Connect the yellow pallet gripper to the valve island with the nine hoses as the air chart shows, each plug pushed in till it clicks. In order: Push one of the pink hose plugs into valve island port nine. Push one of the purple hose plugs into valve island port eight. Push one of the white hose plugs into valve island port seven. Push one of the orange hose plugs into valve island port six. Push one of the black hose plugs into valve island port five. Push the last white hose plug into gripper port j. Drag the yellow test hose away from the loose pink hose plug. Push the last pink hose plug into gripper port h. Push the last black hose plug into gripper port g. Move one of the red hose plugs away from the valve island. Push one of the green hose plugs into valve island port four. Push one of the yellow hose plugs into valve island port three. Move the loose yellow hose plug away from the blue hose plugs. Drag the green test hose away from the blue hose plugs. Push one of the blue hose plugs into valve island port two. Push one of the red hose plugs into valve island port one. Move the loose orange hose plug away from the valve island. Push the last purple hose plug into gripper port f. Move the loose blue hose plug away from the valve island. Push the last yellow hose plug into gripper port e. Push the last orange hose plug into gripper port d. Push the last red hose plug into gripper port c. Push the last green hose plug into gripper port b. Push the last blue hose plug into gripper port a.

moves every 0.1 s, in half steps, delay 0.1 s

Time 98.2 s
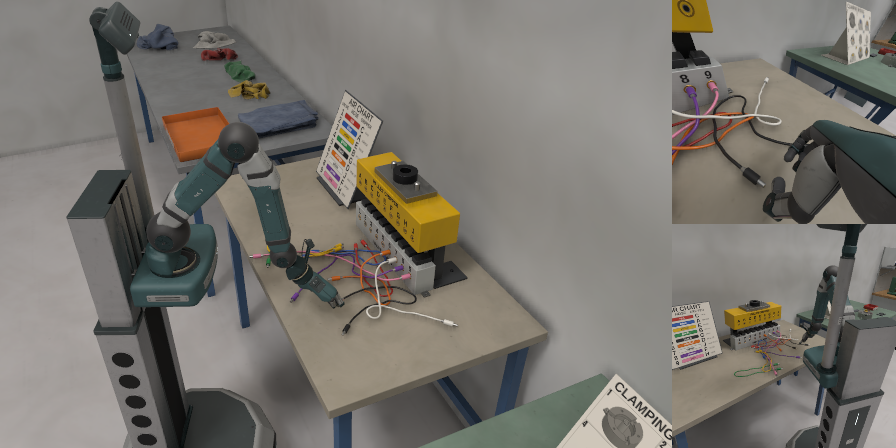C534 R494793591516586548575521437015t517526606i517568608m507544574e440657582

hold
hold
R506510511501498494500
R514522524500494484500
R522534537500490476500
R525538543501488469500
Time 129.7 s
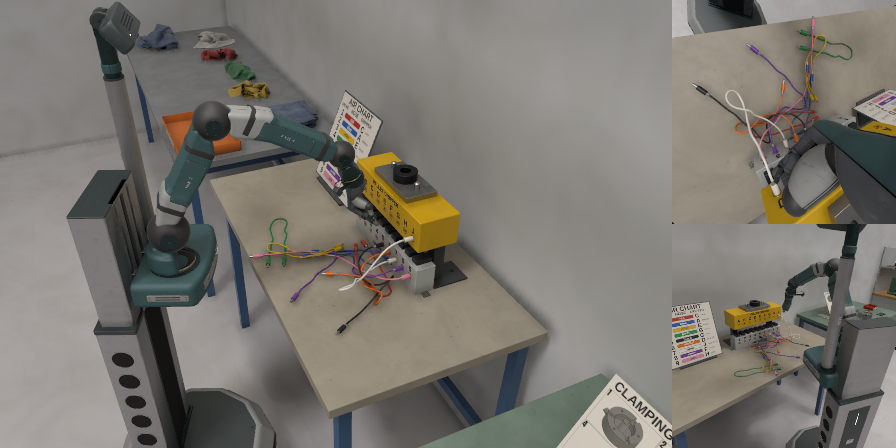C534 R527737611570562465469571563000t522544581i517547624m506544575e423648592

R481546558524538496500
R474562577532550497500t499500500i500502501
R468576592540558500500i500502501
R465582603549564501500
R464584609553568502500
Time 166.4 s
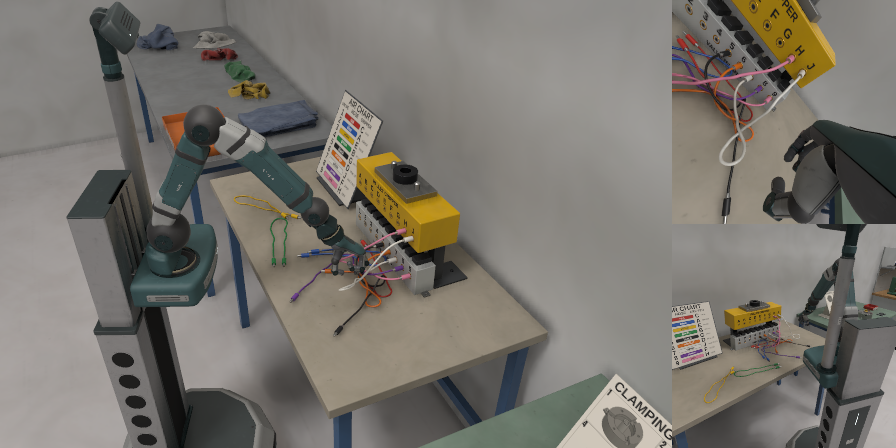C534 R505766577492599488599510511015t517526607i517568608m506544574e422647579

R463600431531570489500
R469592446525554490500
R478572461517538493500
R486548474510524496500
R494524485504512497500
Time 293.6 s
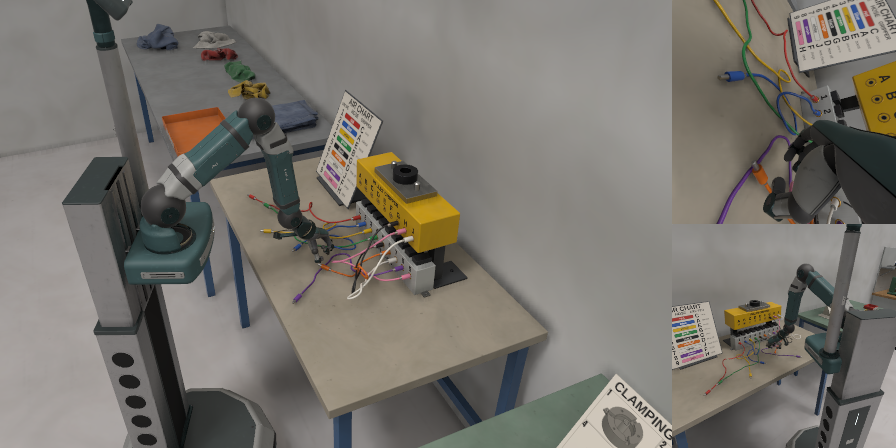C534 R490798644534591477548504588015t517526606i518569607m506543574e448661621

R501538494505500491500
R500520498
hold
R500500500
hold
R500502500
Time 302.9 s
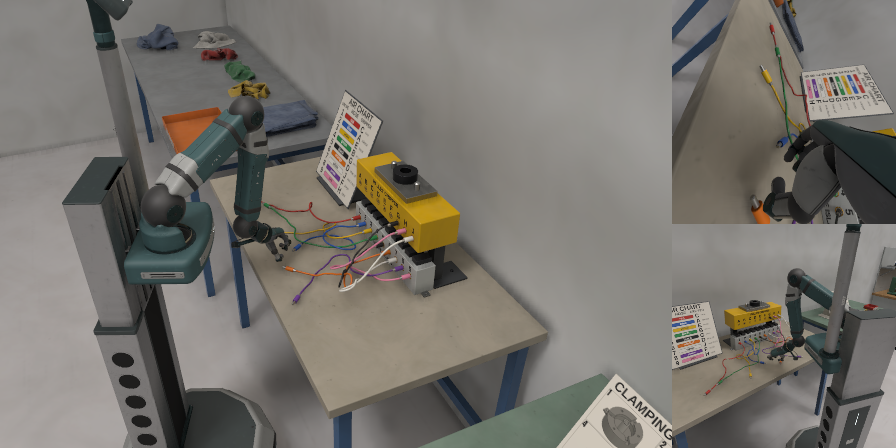C534 R456795650538592494535492593015t517526606i517568608m507544574e438658631

R555440423523568531500
R564454415525576531500
R564472407527580530500
R557492398529582528500
R546506392528582526500
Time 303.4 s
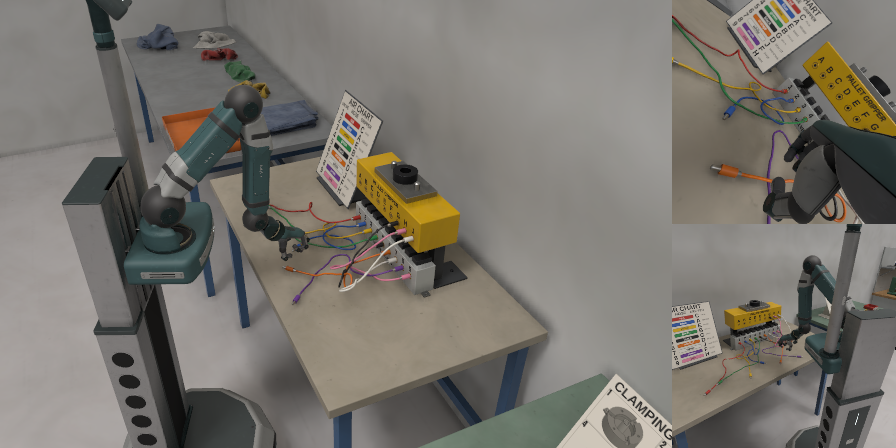C534 R469784629508600501586492550015t517526606i517568608m507544574e442645609

R535514387528582524500
R525518389527578520500
R515522401525568514500
R505526416520558511500
R498526438515544508500
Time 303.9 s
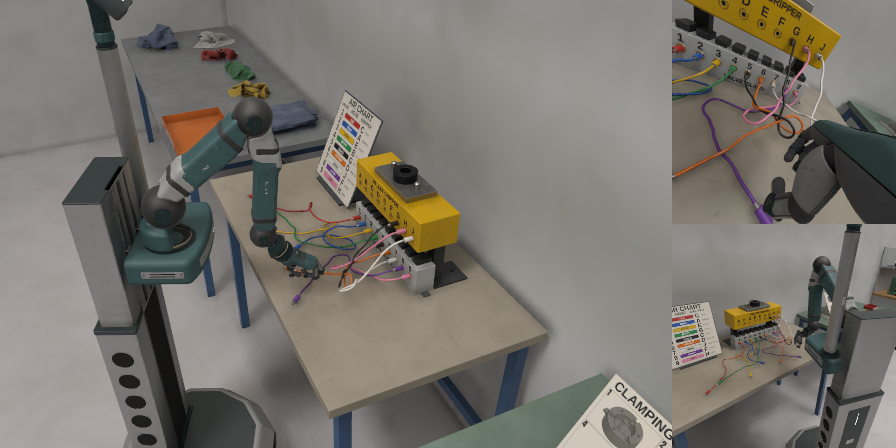C534 R475788605499597526598506483015t517526606i517568608m507544574e450649592

R497520456511530504500
R498510474504514501500
hold
hold
R500502498500500500500
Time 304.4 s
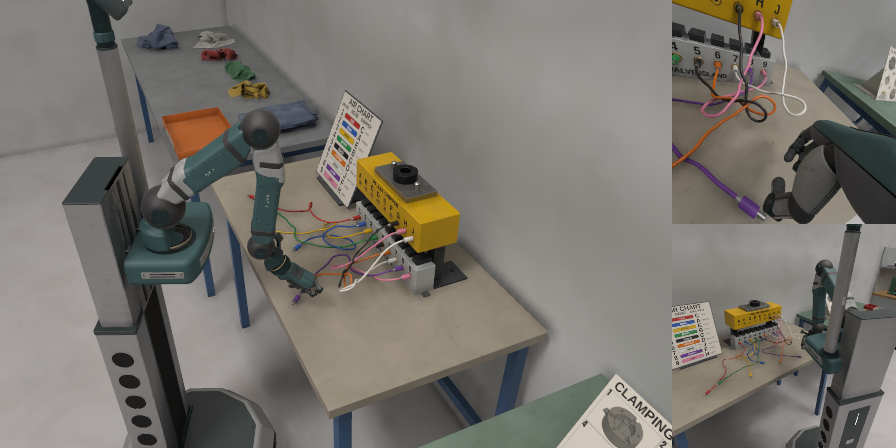C534 R474791598501595532593511466015t517526606i517568608m507544574e453651588

hold
R500502500
R493514509499496496500
R483530521501492492500
R473542533502488488500
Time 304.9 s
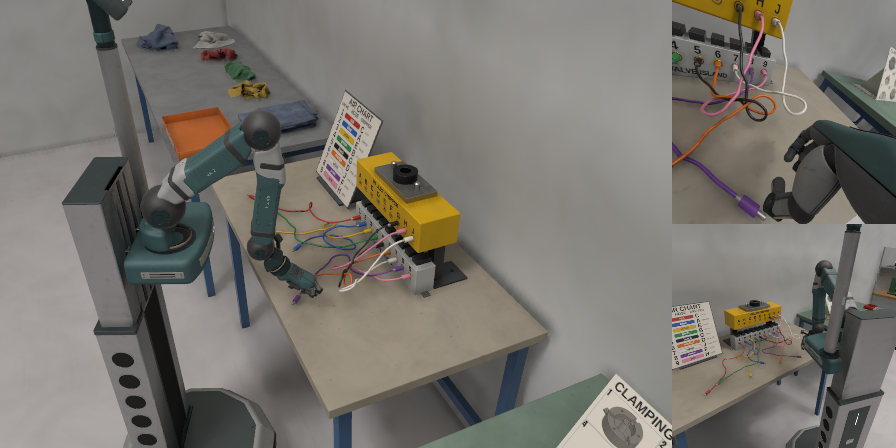C534 R473793599502595532594509468015t517526606i517568608m507544574e456656590

R467548535502488488500
R470544527502490490500
R480536517501492492500
R491522509
hold
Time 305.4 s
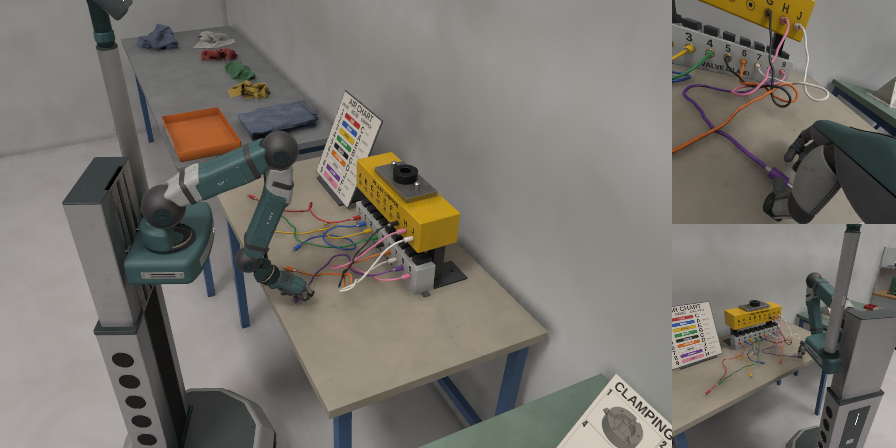C534 R467804605508594534597500476015t517526606i517568608m507544574e464673597

hold
hold
R500510502
R501520504
R498516502
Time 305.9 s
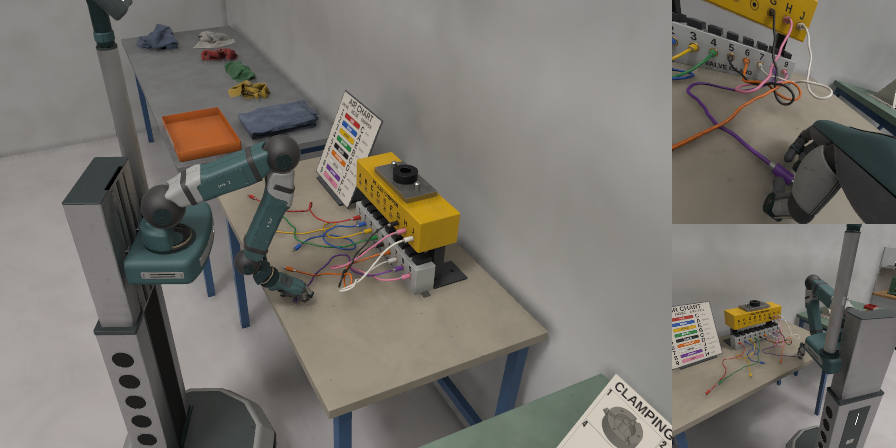C534 R467805606508594534597500477015t517526606i517568608m507544574e464674597

R500506500
hold
hold
Rm499499502
Rt500505500i500495500
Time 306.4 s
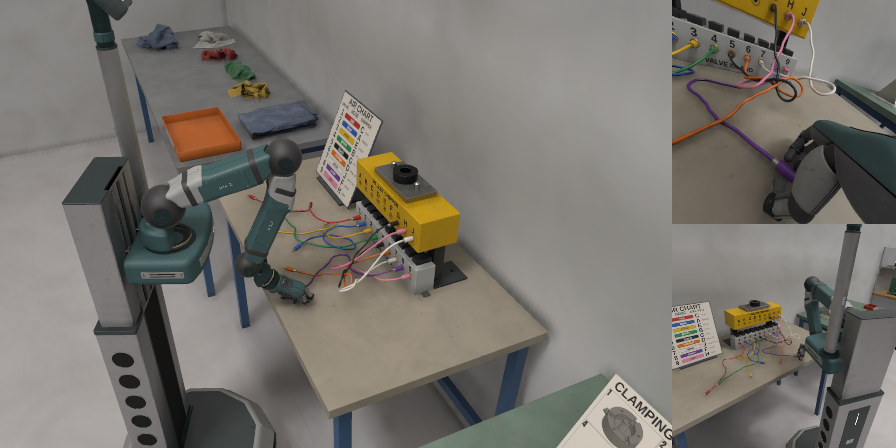C534 R467807606508594534597500477015t517526606i517568608m507544573e465676597

Rm500500501
Ri501495500
Rt500502500i501495500
R498502502i501495500
Rt500502500i500495500
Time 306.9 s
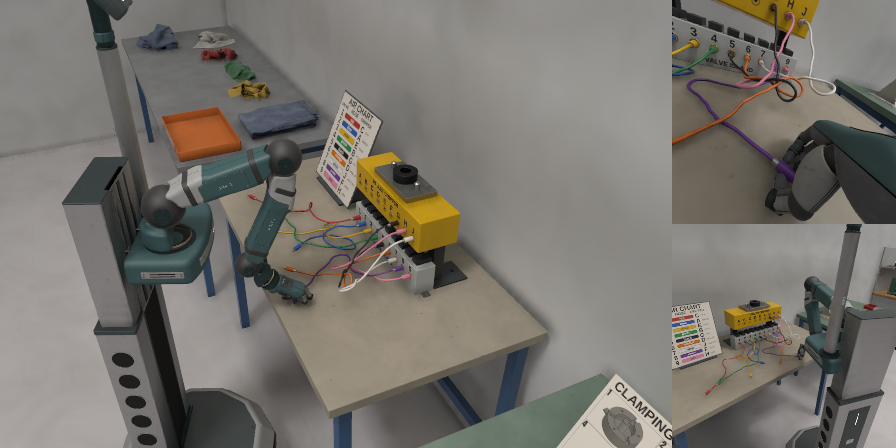C534 R467807606508594534597500477007t517531606i518561608m506543573e465676598

Rt500503500i500499500
Rt500504500
Rt501506497i502492496m499500500
Rt502513492i503484490m500500497
R500500500t502519488i504479486
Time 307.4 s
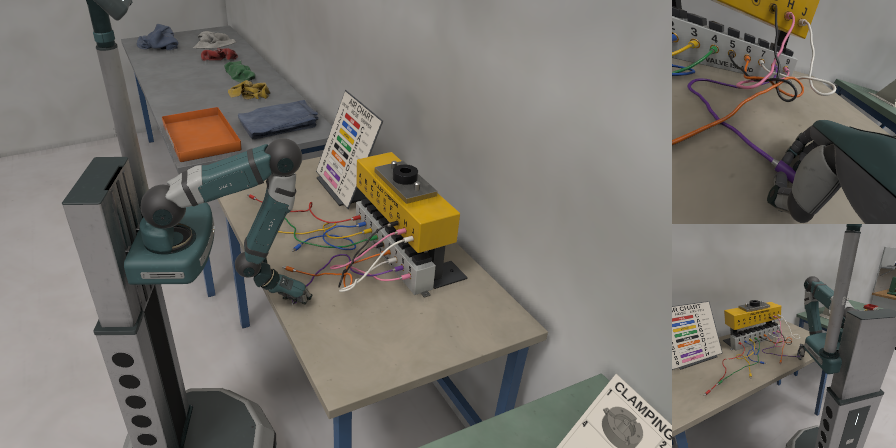C534 R467807606508594534597500477003t517533607i519559608m506544573e465676598

R502486502t502518489i503483489m500500497
R504470501t502515492i502486493m500500497
R506464501t503513493i502488494m500500497
R504468501t502509496i501491496m500500497
R504480501i502491496m500500497
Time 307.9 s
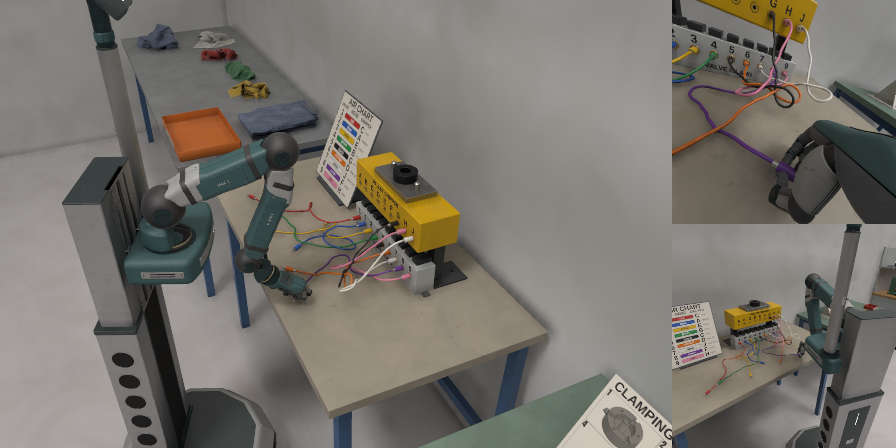C534 R468801606508594534597500477001t517534606i518557607m506544567e462668597

Rm500500497
Rm500500497
hold
Rm500501499
hold
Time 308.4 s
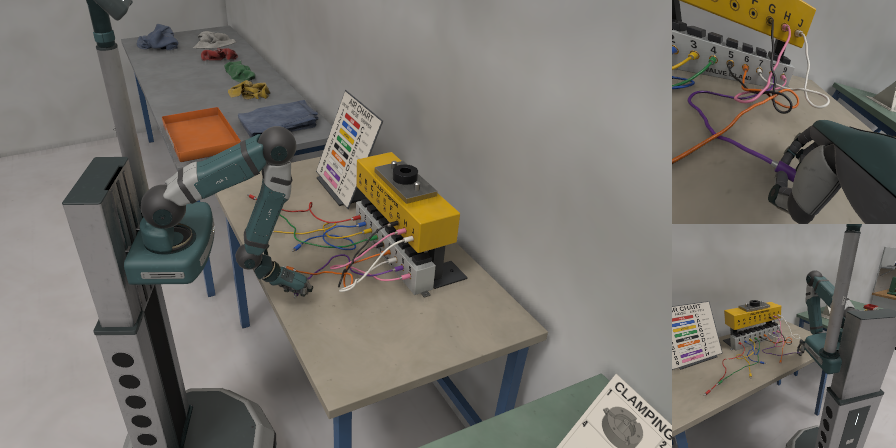C534 R468800606508594534597500477002t517534606i519557608m506544563e461667597

hold
hold
hold
hold
hold
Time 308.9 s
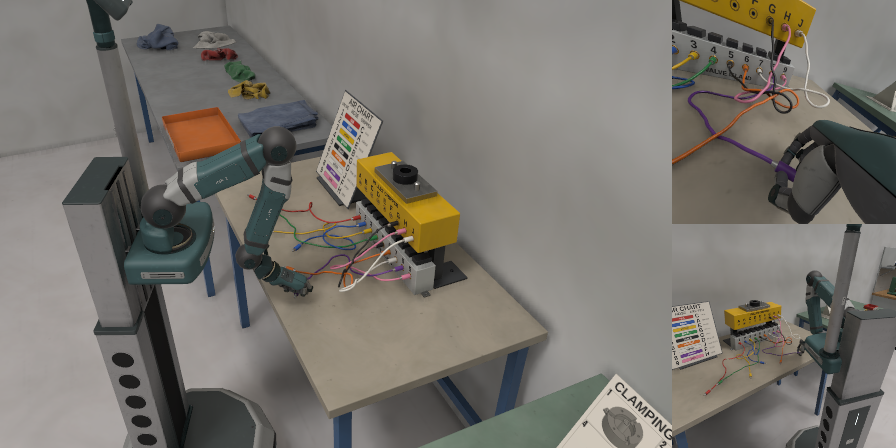C534 R468800606508594534597500477002t517534606i520557608m506545563e461667597

hold
R517484489500504500500
R534474474498508500500
R549482454496512503500
R557500436494516503500
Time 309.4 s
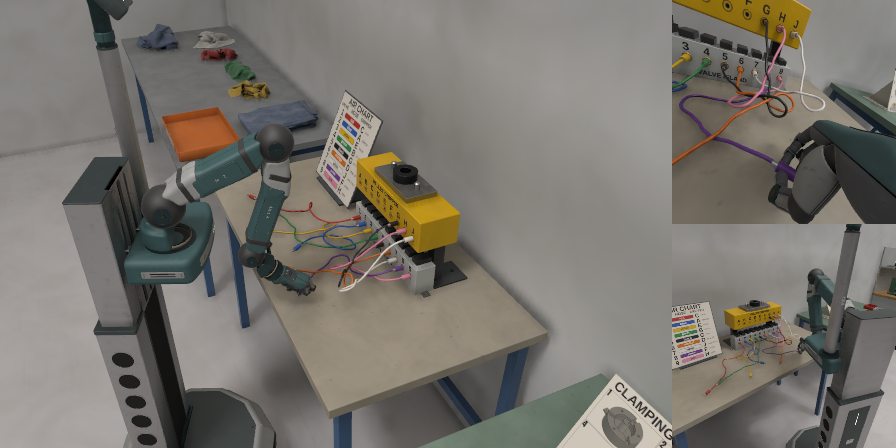C534 R473797603509594533596500473002t517534606i520557608m506545563e459662591

R547520428496518503500
R525534427496520503500t503511494i501488493
R505536428498520500500t503513493i502486492
R493532432498520500500t503515491i503485490
R490526439498518500500i503486491
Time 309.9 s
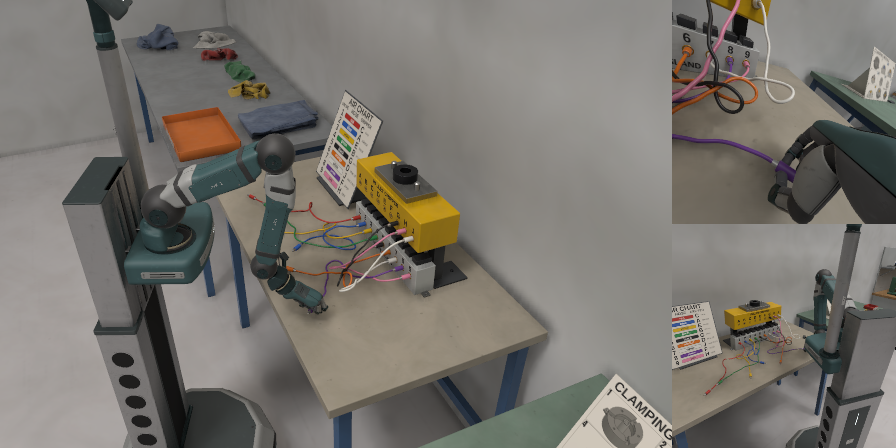C534 R481802587511595529591502459002t518534606i518557608m506545563e462666580

R490520449498514500500t502513493i503488493m500501499
R493512469t502509496i502491496
R498504486500504500500i502491495
R499500496500502500500
hold
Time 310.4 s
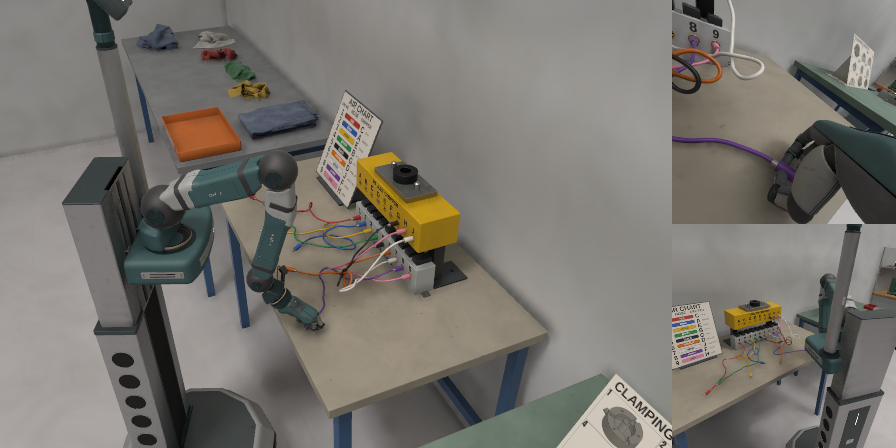C534 R479807576514595528586502449003t518534606i519557608m506546562e464671571

Rt501507496i501493496
Rt500502499i500497499
R500498500t500499500i500501500
R497482496t500496500i500503500
R497464494500502500500t500495500i500504499
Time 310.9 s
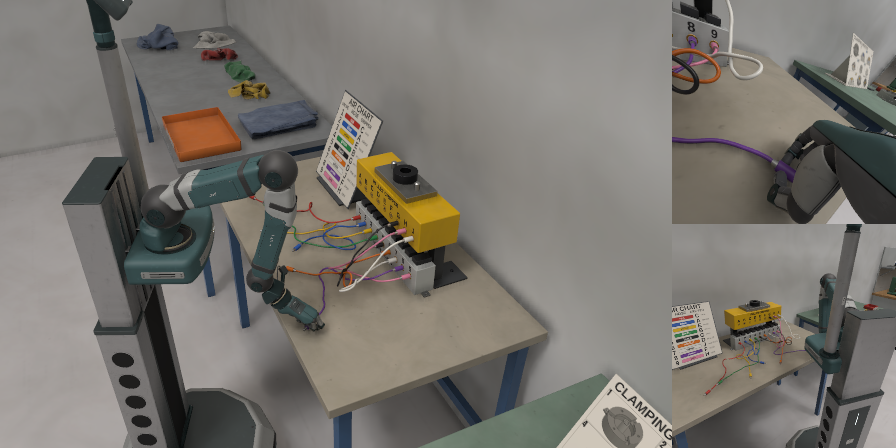C534 R479806576514595527586502449005t518533607i519559609m506546562e463670571

R497448492t499491500i499510499m500499505
R497440492498500500500t499495500i499508499m500499506
R497444492486484504500t499498500i499505500m500498508
R501452492475468510500m500499507
R500468490466456515500
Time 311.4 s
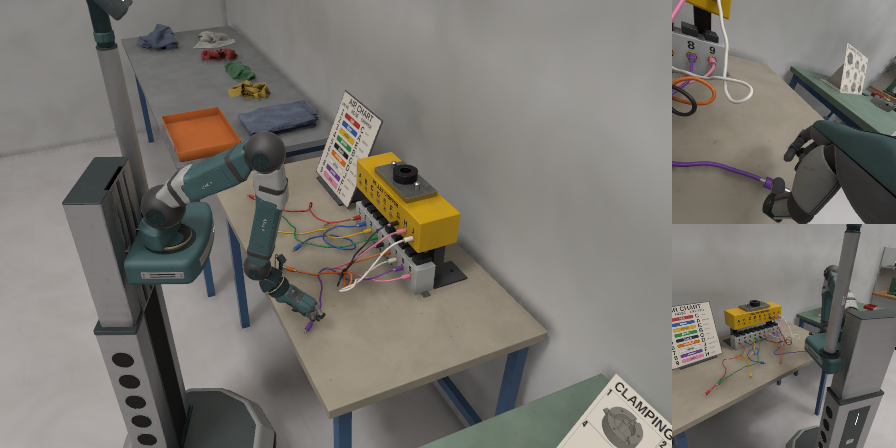C534 R478794574513596524588500452016t517525606i518568607m506544568e456657571

R500482490464450516500i500499500m500500503
R501490492470456513500m500500502
R501494494479470509500
R502498498488484504500
hold
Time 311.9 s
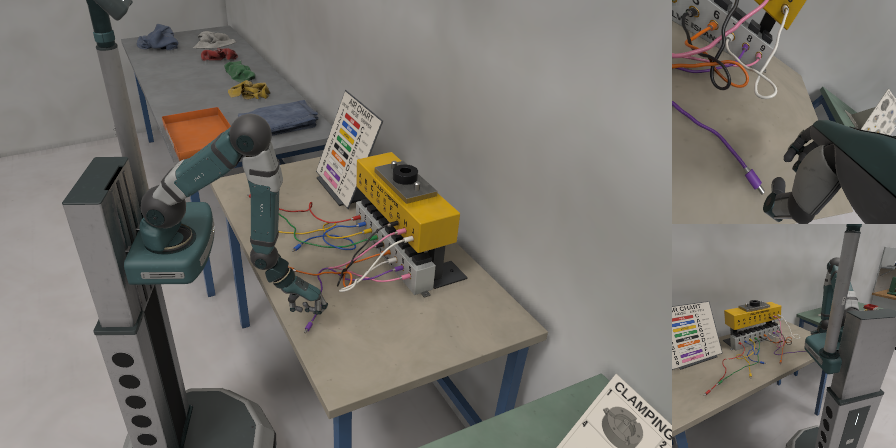C534 R478789571497600497599503489015t517526606i518568608m506543574e449647572

R500500500
hold
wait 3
R498500500
hold
hold
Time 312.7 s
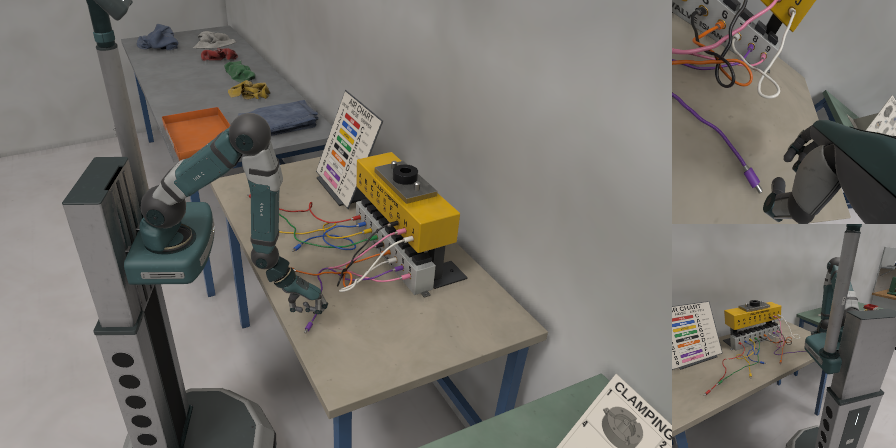C534 R478789571497600497599503490015t517526606i518568608m506543574e449647572

hold
R501526506500498500500
R502552514500496498500
R503568518499496496500
R500568516499496496500
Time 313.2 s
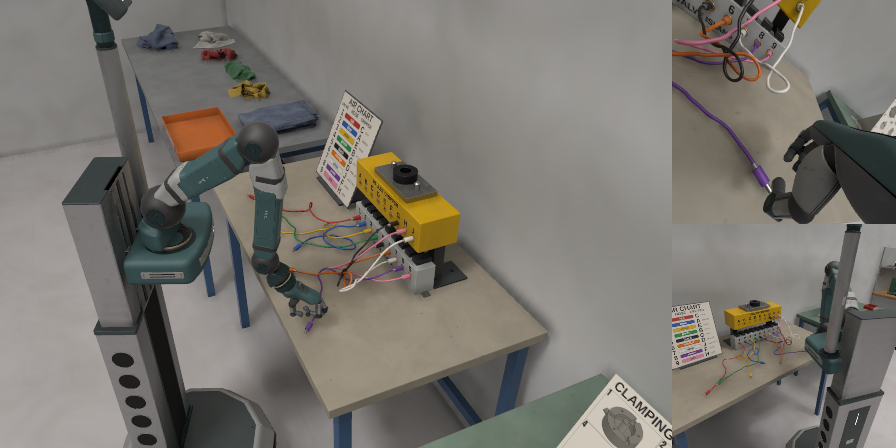C534 R478796572498600497600502492015t517526606i518568608m506543574e453653572

R500556510
R501542504
R500524502500500498500
hold
hold
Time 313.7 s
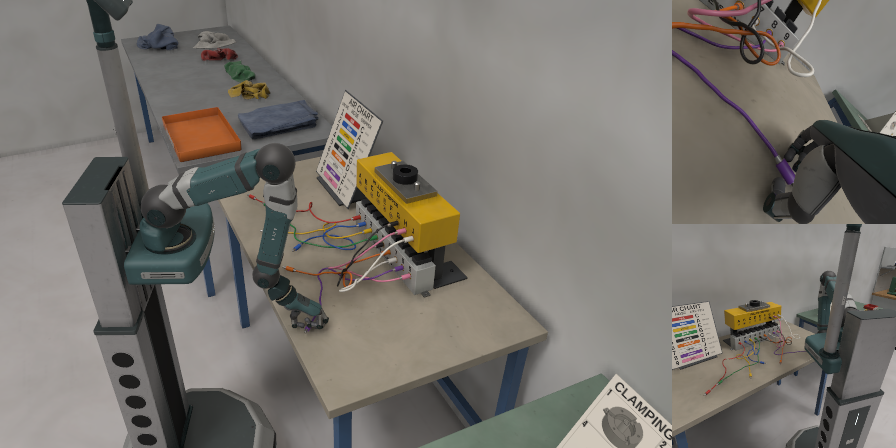C534 R478807574500600497600500493015t517526606i518567607m506543574e462667573

hold
Rt500505500i500496501
hold
Ri500495500
Ri500496500
Rt500502500
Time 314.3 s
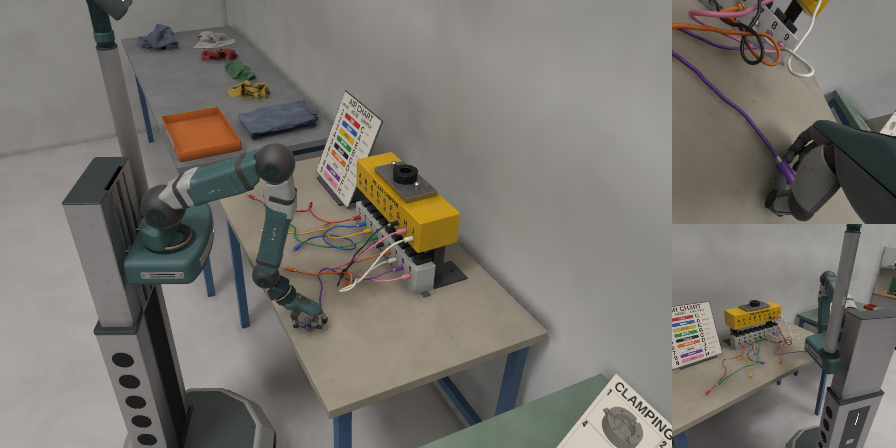C534 R478807574500600497600500493008t517530607i518563608m506543574e462667573

Ri500498500
Ri500499500
Rt501504497i501494497m500500499
Rt501510495i502489495m500500497
Rt501511494i502489494
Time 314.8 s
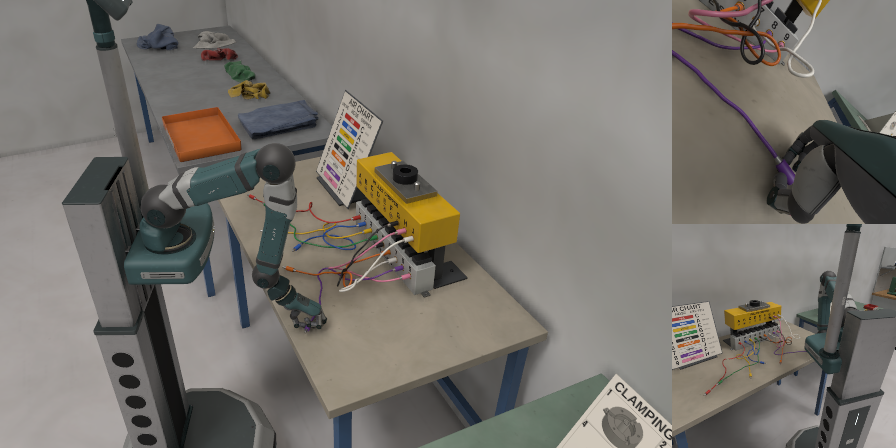C534 R478807574500600497600500493005t517532606i518560607m506543574e462667573

R500500500498498500500t501508497i501493497m500500497
R500500500492488499500i501493498m500500497
R500500502482474499500t501505498i501495499m500500497
R500500502471460498500t501503498i501496499m500500497
R500500502465452495500t501502499i500497499m500500497
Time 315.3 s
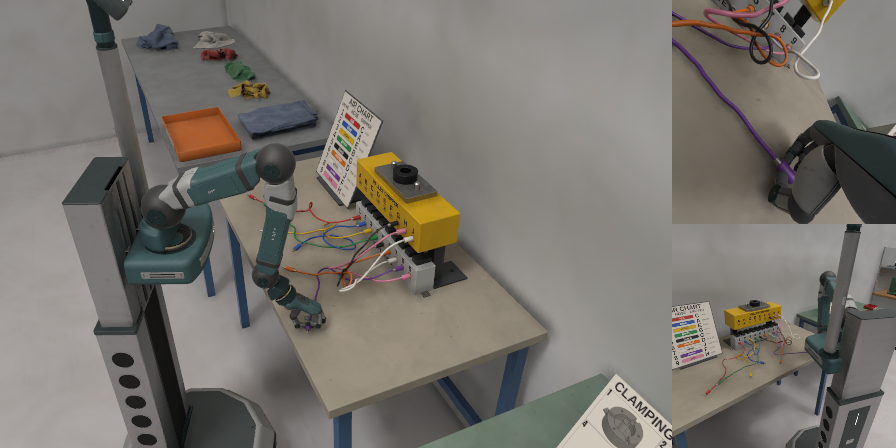C534 R478807574501599487600499506002t517534606i519558607m506543568e463668574

R500500502462450492500t501501499i500498499m500500497
R500502502460450488500t500500499i500499500m500501498
R498502502459452484500t499499500m500501500
R498504502459454482500m500500502
R498504502463462483500i500499500m500500504
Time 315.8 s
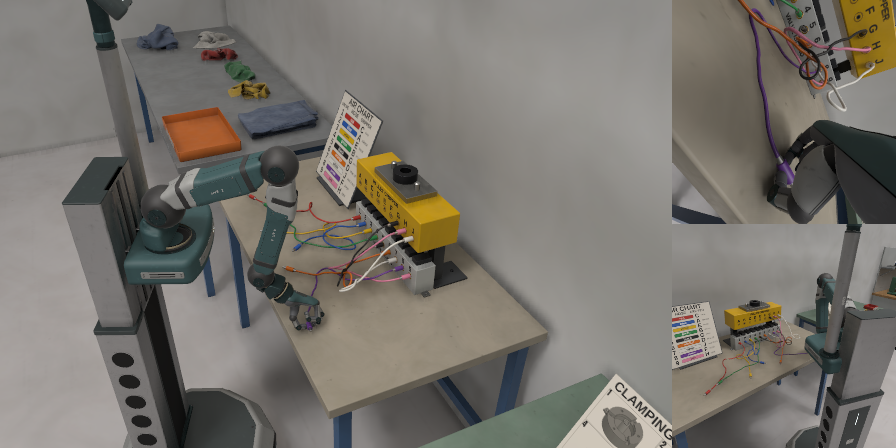C534 R479807574520590461589500545004t518533606i518559607m506544565e465672577

R498504502472472488500
R498504500485484494500t500501500i500499500m500500502
Ri500498500
Rt500502499m500500499
R500504500500500500500
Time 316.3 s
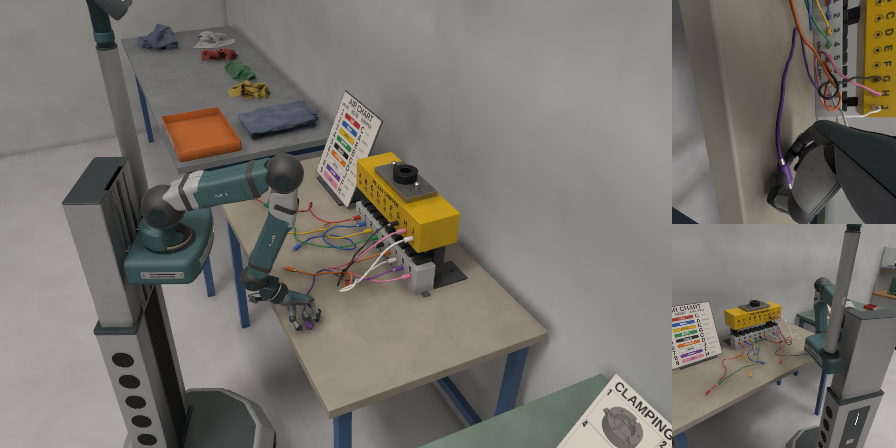C534 R480806574538577449577504563004t517533606i518559607m506544569e467678579

Rt501503498i501497499m499500500
Rt501509495i501491496
Rt502516491i503485491m500500499
Rt502520489i504482489m501500497
R498500498i504482489
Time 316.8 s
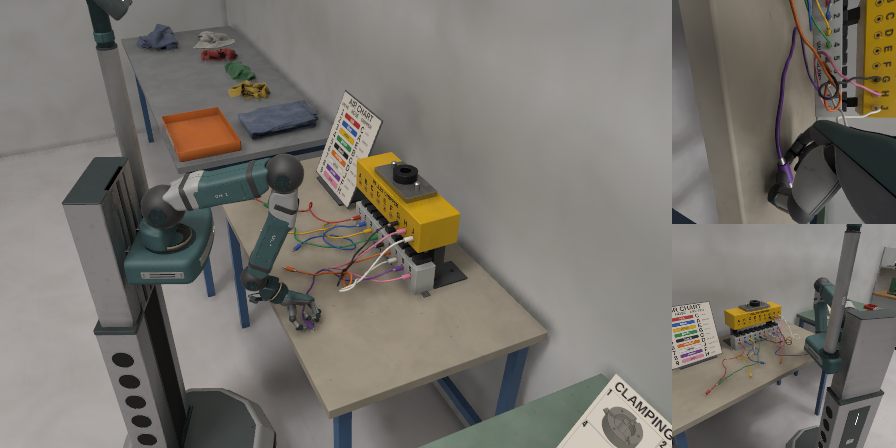C534 R480806574538577449577503563002t518534605i518558607m506544568e467678579

R498478498t503520489i504481489m500500497
R500454498
R500442498i504481488m500501498
R500446498m500501498
R502468498
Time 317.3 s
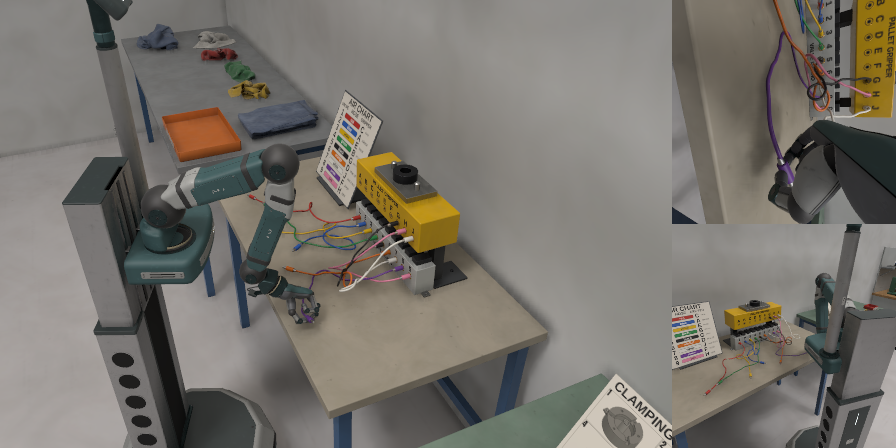C534 R479797574538577449577504563001t518535606i519557607m506544564e462666579

R500488498
hold
hold
hold
hold
R514494498494494511500
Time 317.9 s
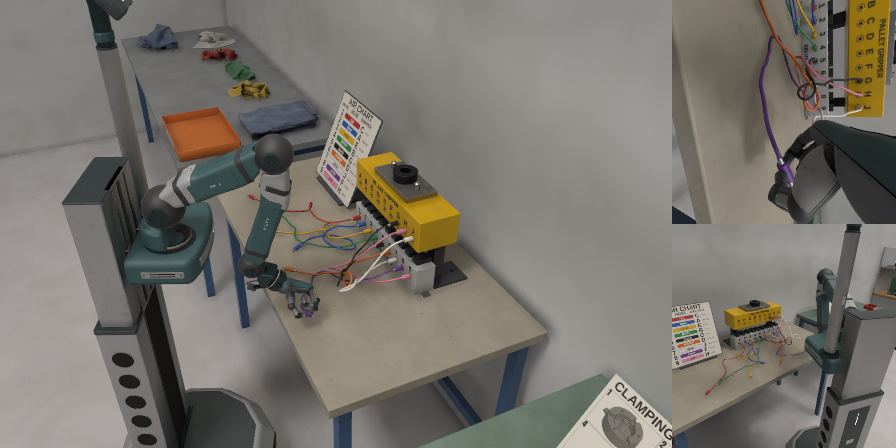C534 R479794573538577449578504563001t518535606i519557607m506545563e461664579

R526482500488488524500
R530462513488480538500
R530440534489474548500
R519420560494474552500
R509410584498476549500
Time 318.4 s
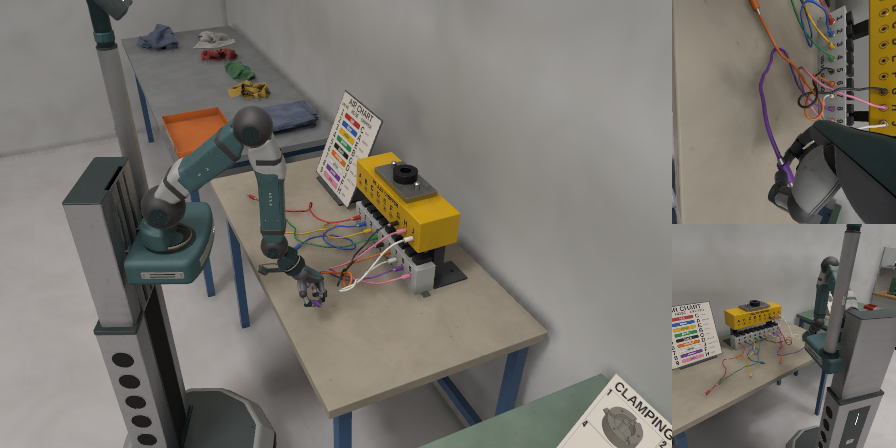C534 R485785577523581446561531573001t518535606i519557607m506545563e449647582

R506412600498476539500
R511420608498476527500
R520434614500476512500
R527444619502474500500
R531454621504474489500
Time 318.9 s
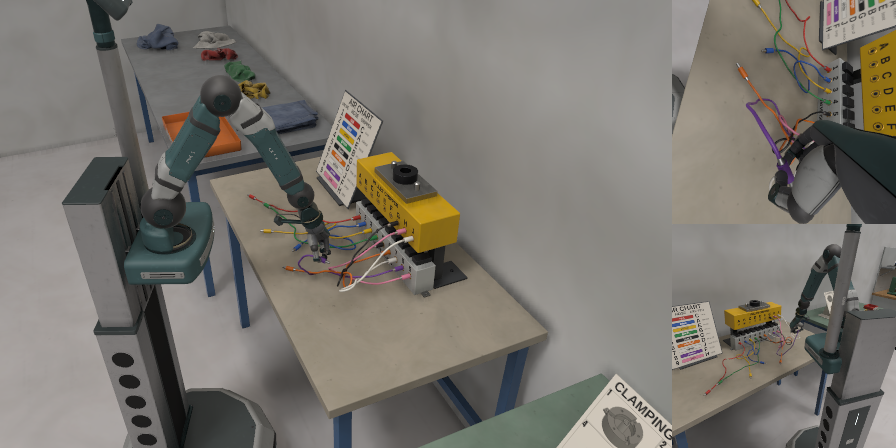C534 R490763606517584449532544584001t518535606i519557607m506545563e429631594

R537460620505472483500
R550462616501466484500
R565464607494456487500
R585468588482442489500
R597470566472430492500
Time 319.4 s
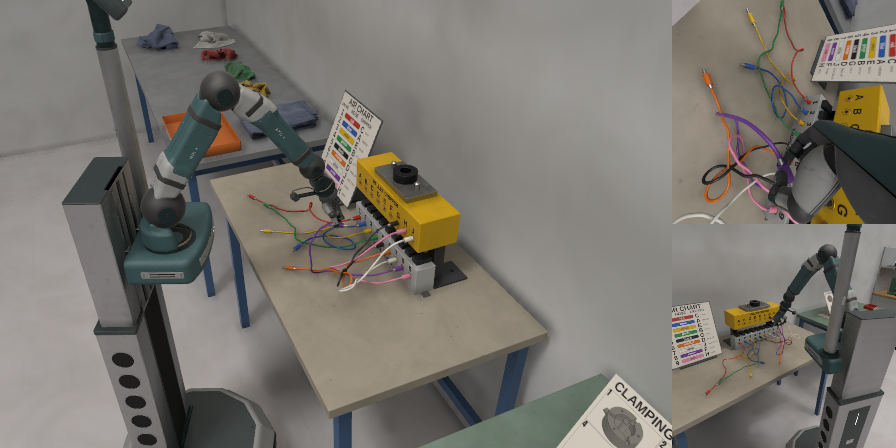C534 R504754632541580456510544589001t518535606i519557607m506545563e428632602

R601474549469428495500
R595482538471434496500
R580508530477450497500
R565532524486468498500
R545546517494484499500
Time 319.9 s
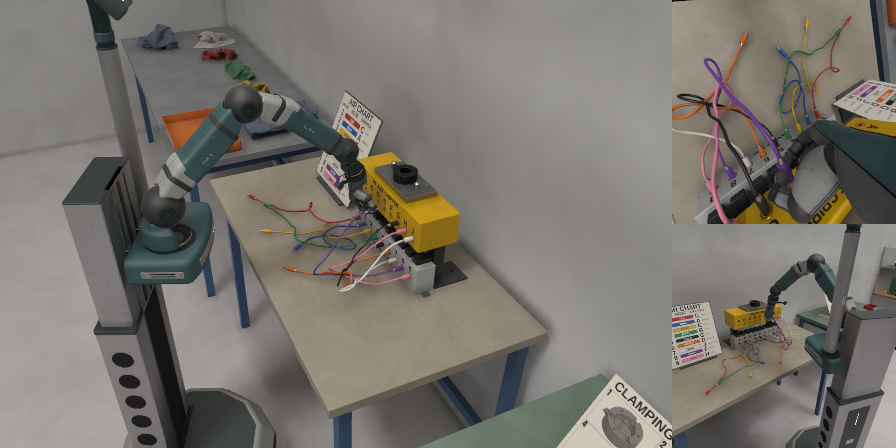C534 R530752644565569468465565568001t518535606i519557607m506545563e443647610

R528546510
R513528504
hold
hold
hold
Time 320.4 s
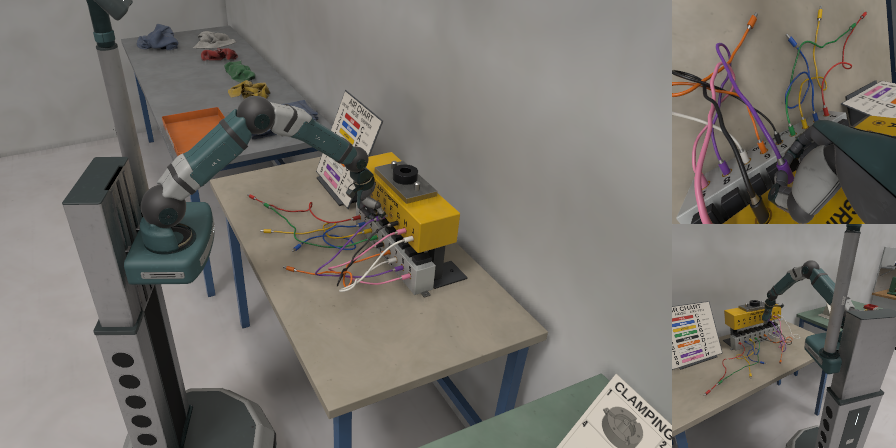C534 R534758646566568469463565566001t518535606i519557607m506545563e447653612

R507502503502504500500
R515504506502508500500
R517504507502506500500
R513502506
R509498505
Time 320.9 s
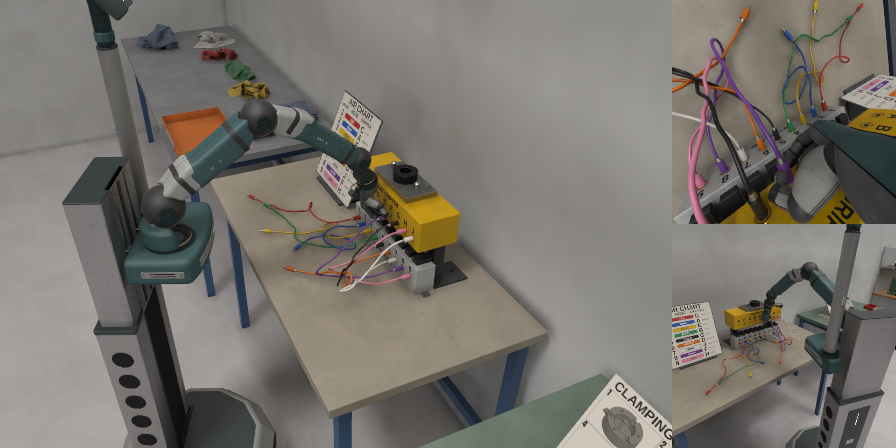C534 R537759647565569468466564569001t518535606i519557607m506545563e449655613

R507498503
R509498503
R509496503i504481486
hold
R504498501
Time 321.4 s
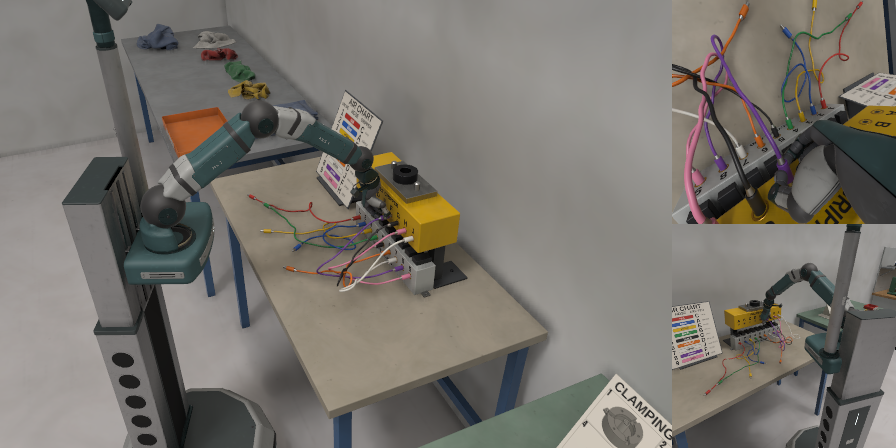C534 R539759647565569468466564569001t518535606i519557607m506545563e449656613

hold
hold
R509498503
R515496504
R519494507
R522496509
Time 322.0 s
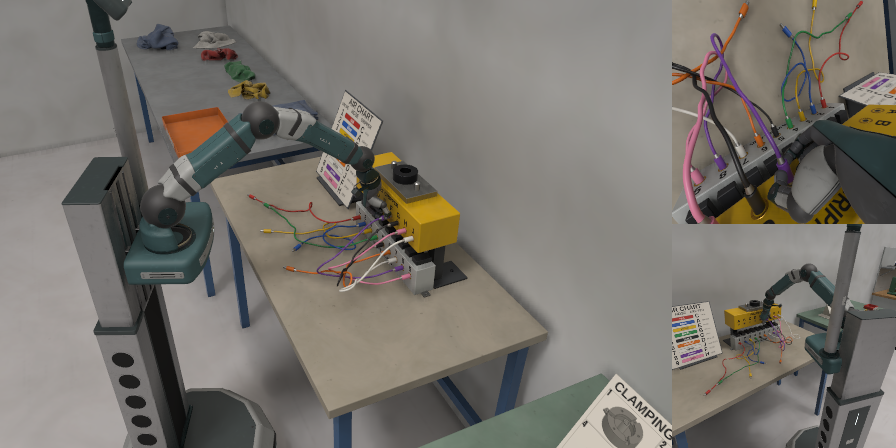C534 R539759648565569468466564568001t518535606i519558607m506545563e450657613

R524494508
R522494509
R522494509i503481488
hold
R513496506
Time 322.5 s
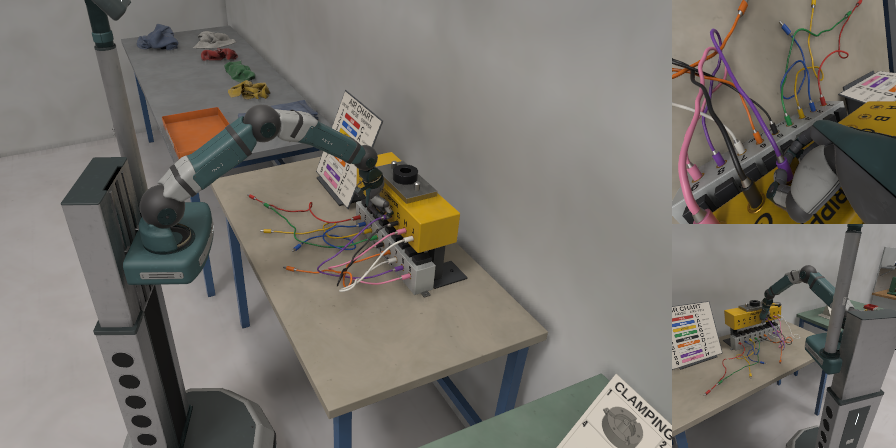C534 R541758648565569468465564568001t520535605i519558607m506545563e451660614

R507496503
R504498499
R502498500
R502498500
hold
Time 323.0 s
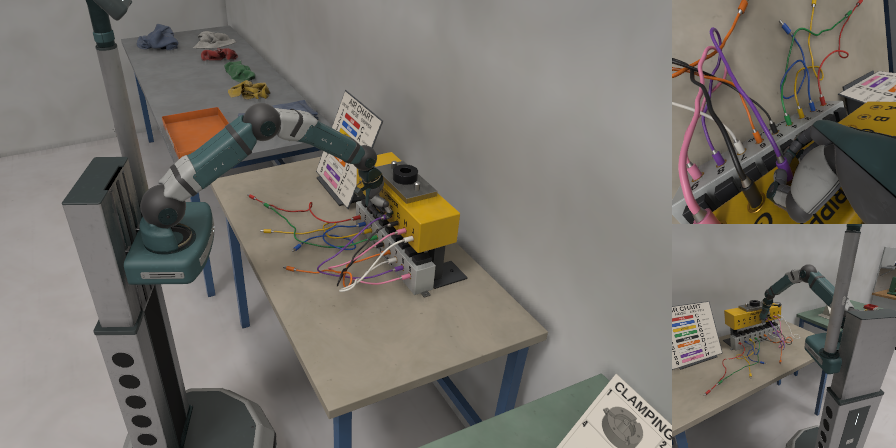C534 R541758648565569468466564568001t520535605i519558608m506545563e451658614

hold
R500500500
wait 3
Rt501512494i502488493
Rt500502499i500497499
Rt500498500i499501500
Rt499496501i496503500
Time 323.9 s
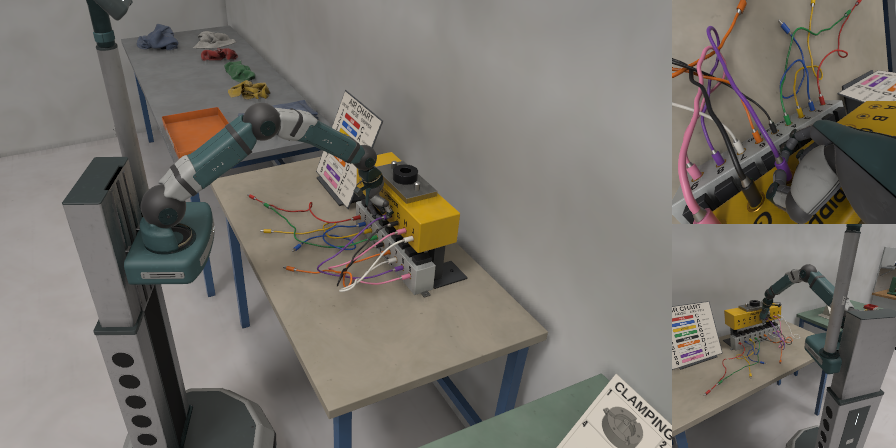C534 R541758648565569468466564569003t520534606i521559609m506545563e450658614

Rt499493500i499508499m500500502
Rt497488501i497514499m500499506
Ri497511499m500498507
Rt498496500i497505500m500499507
Ri499500500m500500505
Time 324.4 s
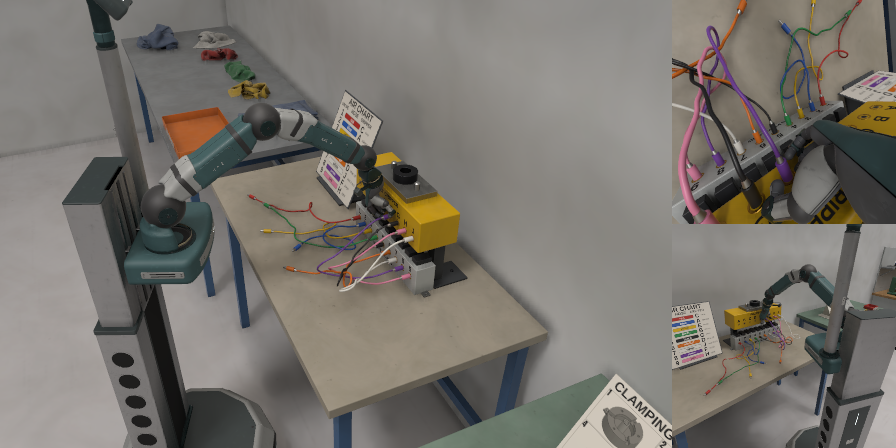C534 R541758648565569468466564569021t517521607i517572607m506543570e450658614

Rm500501504
R496494501
R483480507500498500500
R466464505500496500500
R449452496
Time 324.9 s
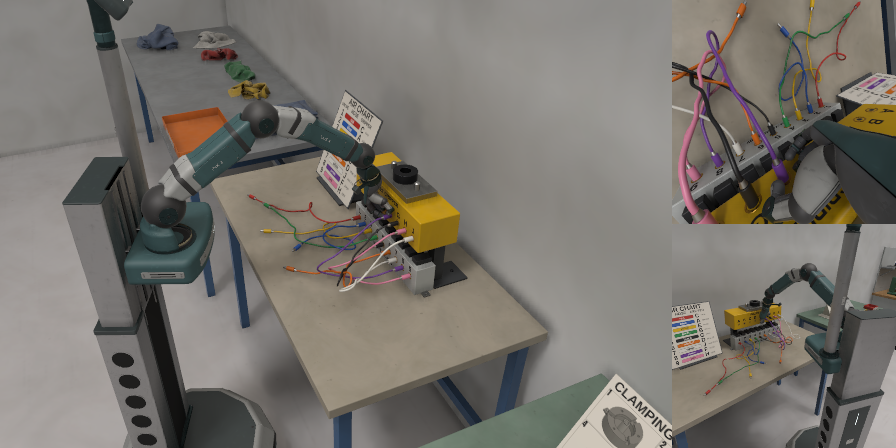C534 R538754649566569469465564568020t517522606i517571608m506544574e448654613

R438446491504506501500
R431444497511528504500
R430456507522550509500
R429480515530572512500
R430512517536584513500
